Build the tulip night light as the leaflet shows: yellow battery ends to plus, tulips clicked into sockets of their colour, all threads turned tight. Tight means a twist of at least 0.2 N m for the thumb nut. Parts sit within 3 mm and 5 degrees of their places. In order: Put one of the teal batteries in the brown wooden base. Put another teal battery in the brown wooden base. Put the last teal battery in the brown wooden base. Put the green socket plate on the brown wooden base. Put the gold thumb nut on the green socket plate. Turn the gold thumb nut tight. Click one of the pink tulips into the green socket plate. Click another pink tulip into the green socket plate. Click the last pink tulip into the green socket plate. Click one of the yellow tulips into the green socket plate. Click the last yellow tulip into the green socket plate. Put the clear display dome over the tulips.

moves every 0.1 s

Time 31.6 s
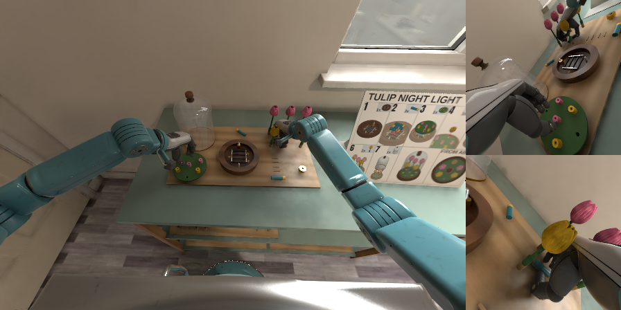C554 R548634367498600507483493598013t517527607i517566608m507544574e581594272 L461618334500600500455500411028t515475624i523432625m506432625e390576271

R499503501495500499500
R499502500497500499500
hold
hold
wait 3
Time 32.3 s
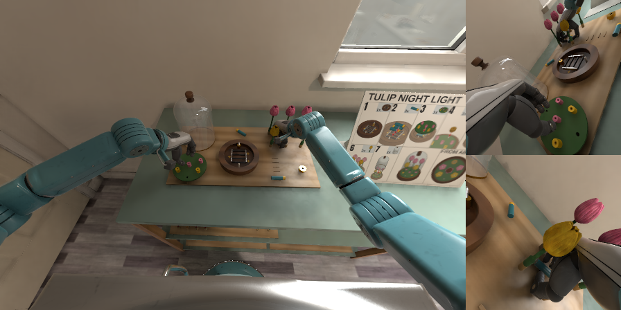C554 R548635367499600503483497598013t517527607i517566608m507544574e580592274 L461618334500600500455500411028t515475624i523432625m506432625e390576271

Rt500505499i500495500
R500501500
Rt501505500
Ri501495500
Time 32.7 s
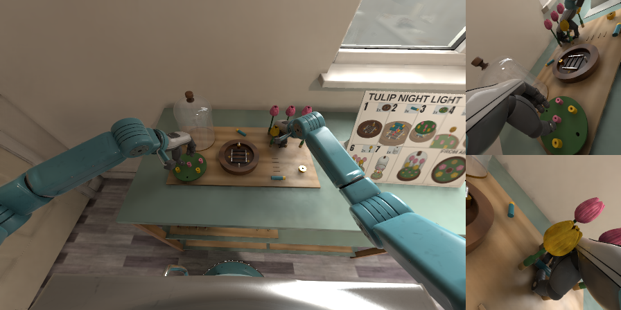C554 R548635367499600503483497598006t517532606i518562608m507544574e580592274 L461618334500600500455500411028t515475624i523432625m506432625e390576271

Ri500495500
Rt500501500i501495500
Rt500498500i500499500
Rt500501498i500498498m500500498
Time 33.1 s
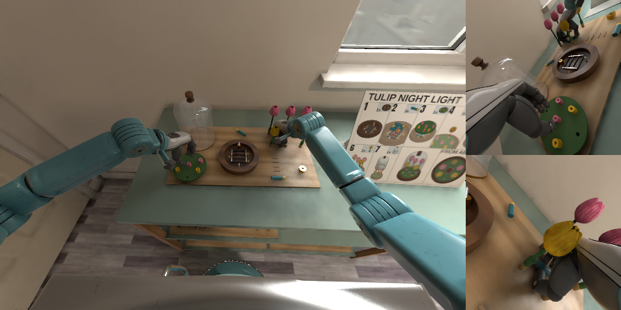C554 R548635367499600503483497598004t518532607i518558608m507544574e580592274 L461618334500600500455500411028t515475624i523432625m506432625e390576271

Rt500502498i500498498m500500497
Rt500504498i500497498m500500497
Rm500500497
Rm500500497
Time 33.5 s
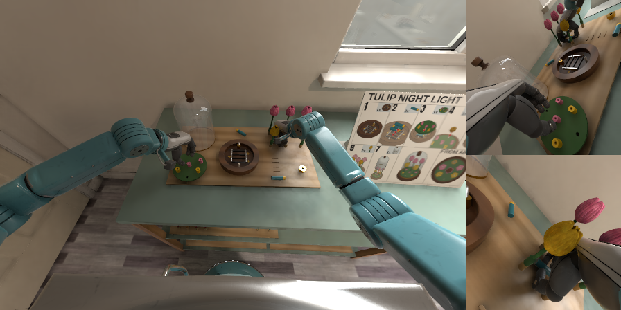C554 R548635367499600503483497598002t518533606i518558607m507544571e580592274 L461618334500600500455500411028t515475624i523432625m506432625e390576271

Rm500500497
R500501500i500496499m500500497
hold
Rm500500497
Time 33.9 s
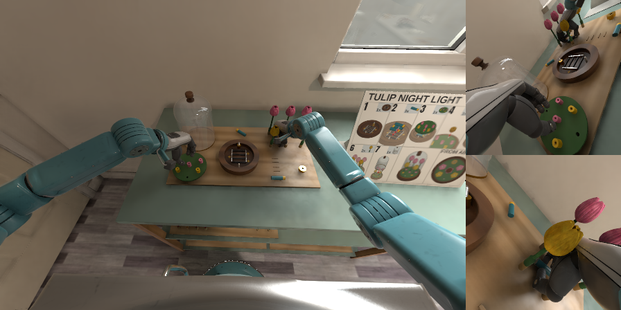C554 R548635367499600503483497598002t518534606i518558608m507544567e580593274 L461618334500600500455500411028t515475624i523432625m506432625e390576271

hold
R500497500502500500500
R500493499505500501500
R502490498507500501500
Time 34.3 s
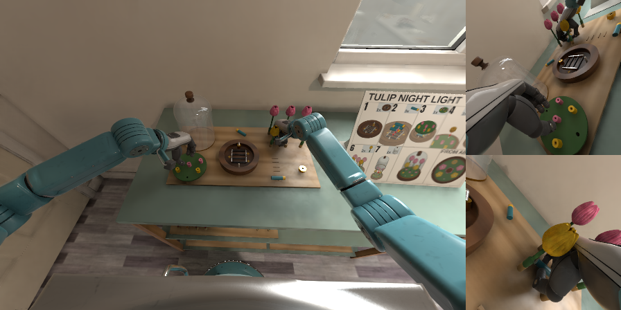C554 R548633366499600508483492598002t518534606i518558608m507544565e581593273 L461618334500600500455500411028t515475624i523432625m506432625e390576271

R504489495506500501500
R504489492505500501500
R504491488504501501500
R504494483
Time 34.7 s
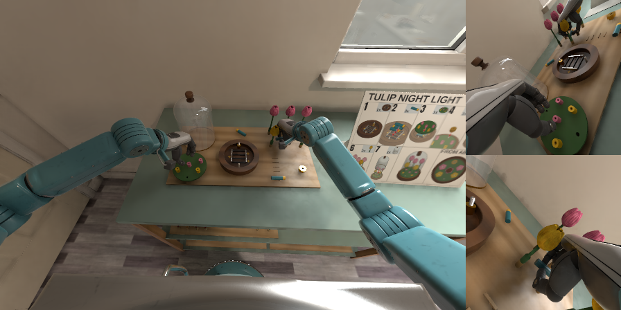C554 R549629363498599515484485597002t518534606i518558608m507544565e585596268 L461618334500600500455500411028t515475624i523432625m506432625e390576271

R504498477501502500500
R503501474499504500500
R502502474498506500500
R499503473496510500500
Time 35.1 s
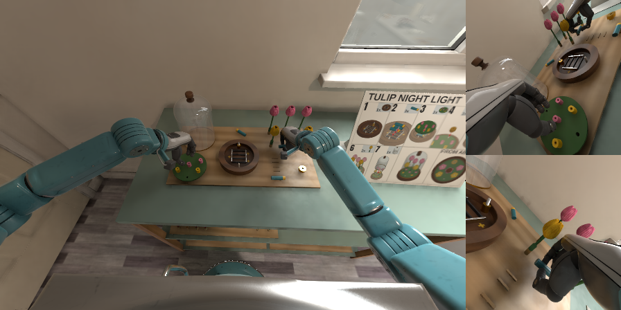C554 R551629352499599514490486599002t518534606i518558608m507544565e588599259 L461618334500600500455500411028t515475624i523432625m506432625e390576271

R496506472494514500500
R496507477494512499500
R497508484495508499500
R499510490495504500500
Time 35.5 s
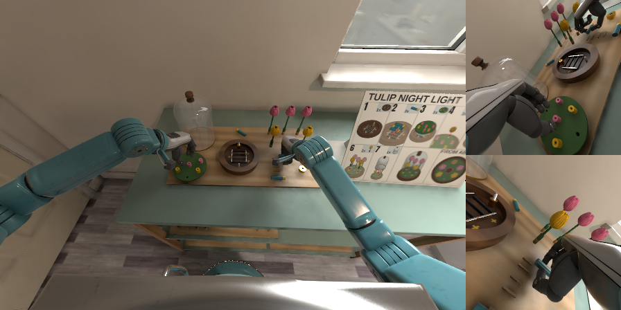C554 R549632343500600506506494600002t518534606i518558608m507544565e584603254 L461618334500600500455500411028t515475624i523432625m506432625e390576271

R499510495
R499507498498500500500
R499504499
hold
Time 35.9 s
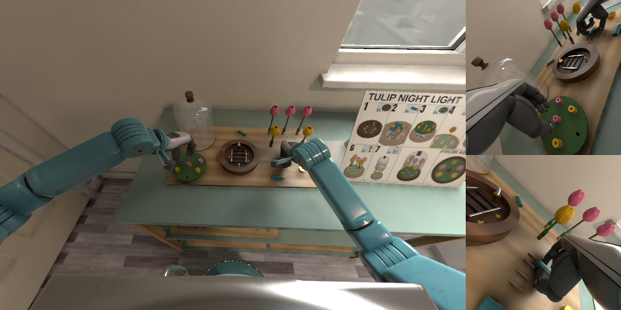C554 R549635342500600504506496600002t518534606i518558608m507544565e583604254 L461618334500600500455500411028t515475624i523432625m506432625e390576271

hold
hold
Rt500501500i501496498m500501499
hold
hold
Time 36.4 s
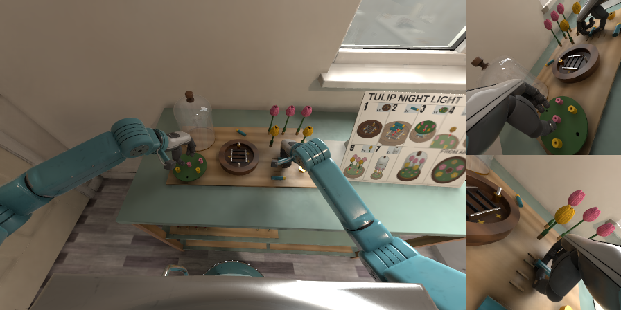C554 R549635342500600504506496600002t518534606i518558608m507544565e583604254 L461618334500600500455500411028t515475624i523432625m506432625e390576271

Ri500498499
Rt500500499i499500500m500499501
Rt500499499i500501500
Rt500498499i500502500
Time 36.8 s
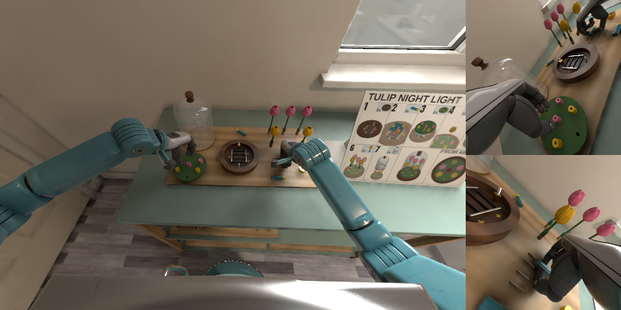C554 R549635342500600504506496600003t518533606i518559608m507544565e583604254 L461618334500600500455500411028t515475624i523432625m506432625e390576271

Rt500498500i500503500
Rt500497500i500503500
Rt500494501i499507500m500500503
Rt500496501m500500506
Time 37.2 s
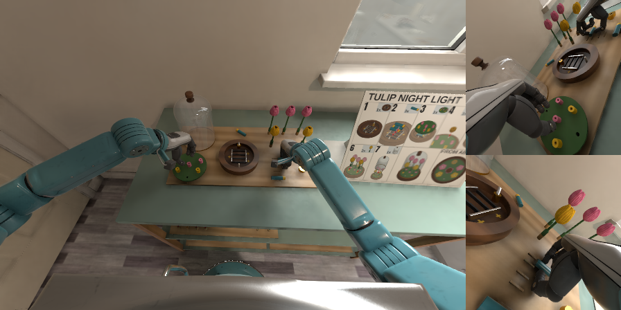C554 R549635342500600504506496600009t518529606i518563608m507544566e583604254 L461618334500600500455500411028t515475624i523432625m506432625e390576271

Rm500500506
Rm500500505
R500494499500498500500m499500503
R500485499500496500500t499500500
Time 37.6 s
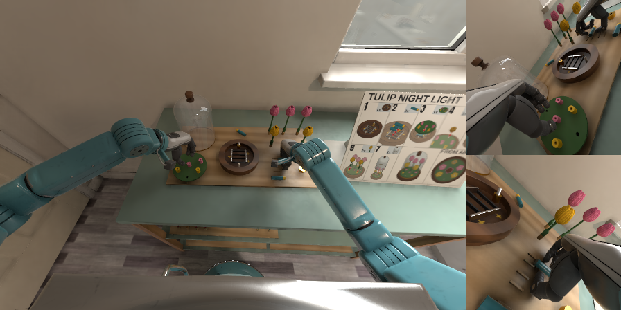C554 R549634341500600504505496600013t518527607i517567608m507543573e583603254 L461618334500600500455500411028t515475624i523432625m506432625e390576271

R501482499499488500500m500500501
R501487499499475500500m500500501
R502492499499466500500
R502495498499462500500
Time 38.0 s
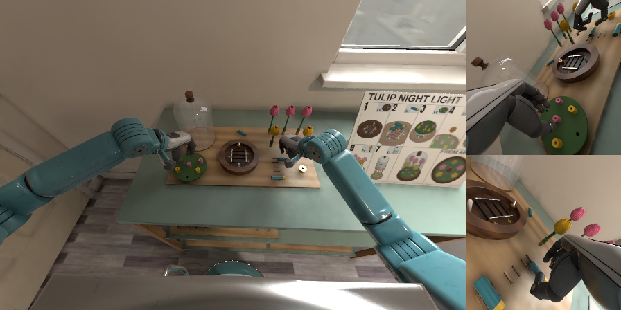C554 R549629341500600503480497598013t517527607i517567608m506543574e592599256 L461618334500600500455500411028t515475624i523432625m506432625e390576271

R501494498499460500500
R501493499499460500500
R502493500499461500500
R501494501499461500500
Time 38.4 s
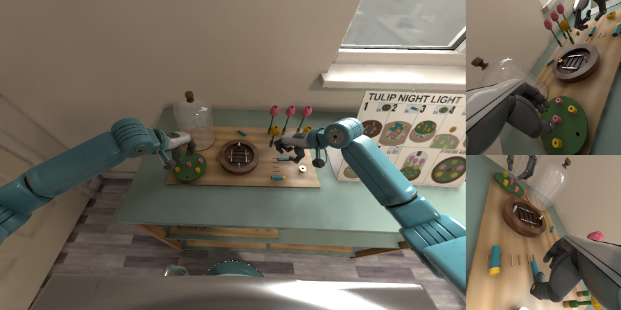C554 R550626340500600501430499571014t517527607i517567608m506543574e601590263 L461618334500600500455500411028t515475624i523432625m506432625e390576271

R501493502499461500500
R501493503499461500500
R501494503500466500500
R500495502500474500500
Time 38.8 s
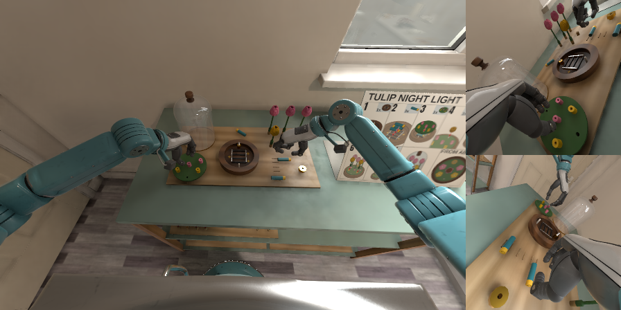C554 R550623341500600500402499518014t517527607i517567608m506543574e598582274 L461618334500600500455500411028t515475624i523432625m506432625e390576271

R500497501500484500500
R500499501500493499500
hold
R500500500500500500500
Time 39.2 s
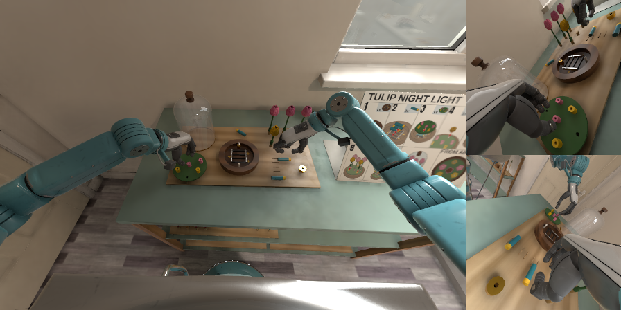C554 R550622342500600500400500503014t517527607i517567608m506543574e596580278 L461618334500600500455500411028t515475624i523432625m506432625e390576271

hold
hold
Rt501499501i500501502
Rt501494508i498509510
Rt501480517i497523517
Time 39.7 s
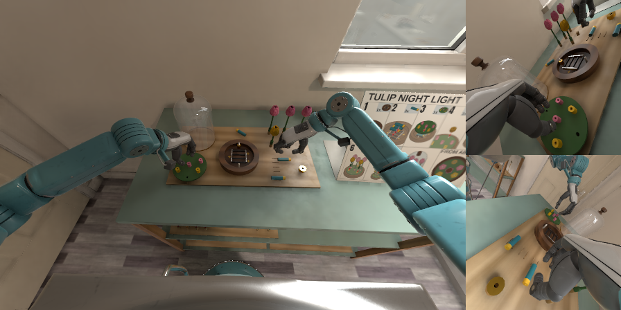C554 R550622342500600500400500503020t518523611i516573615m506543574e596581278 L461618334500600500455500411028t515475624i523432625m506432625e390576271

Rt500469516i498531514
Rt498470508i500525505
Rt497479500i501515498
hold
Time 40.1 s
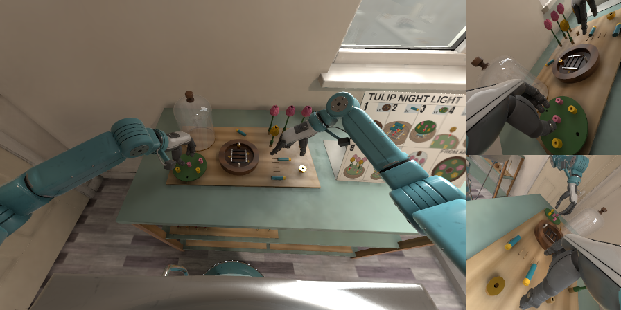C554 R550622342500600500400500503068t515489623i515601625m506543574e596581277 L461618334500600500455500411028t515475624i523432625m506432625e390576271

hold
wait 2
R500508500500499500500t500504501i500497500
R499516500499498500500t500510501i500491500
R499519499t500514501i500490500
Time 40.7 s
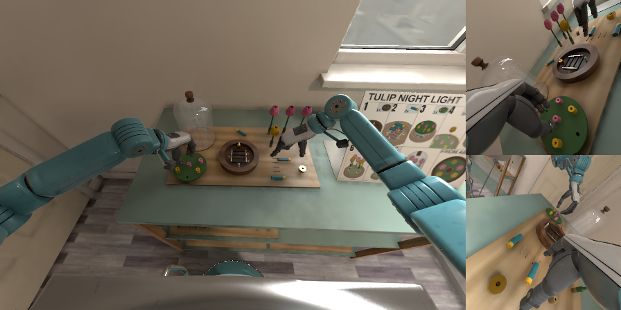C554 R550626342500600500400500502063t515492624i515596626m506543574e595581278 L461618334500600500455500411028t515475624i523432625m506432625e390576271

R500516499t500513500
R500510499t500512500i500493499
Rt500506500i500495500
Rt501523499i502477498m500500498
